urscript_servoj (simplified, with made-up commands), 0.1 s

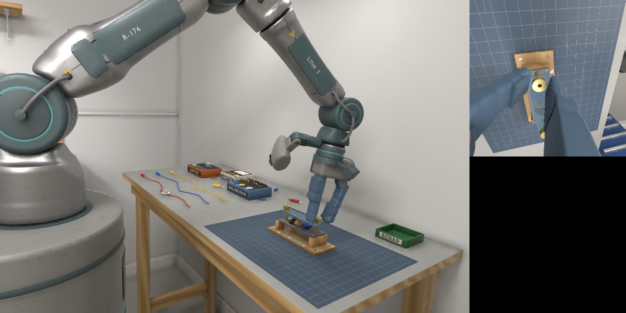R joints 13 46 90 1 54 -85, 583 -127 77, -17 6 -98, -93 32 18, 25. Torso joints 243. Base. Camera 35 -644 344, 52 84 -17, 85 -52 4
servoj([0.2342, 0.7964, 1.5707, 0.0223, 0.9502, -1.4860])
rq_move(183)
set_torso([0.243])
set_base([0.000, 0.000, 0.0000])

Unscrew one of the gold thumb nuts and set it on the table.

servoj([0.2623, 0.7849, 1.5945, 0.1336, 0.9113, -1.0310])
set_base([0.000, 0.000, -0.0001])
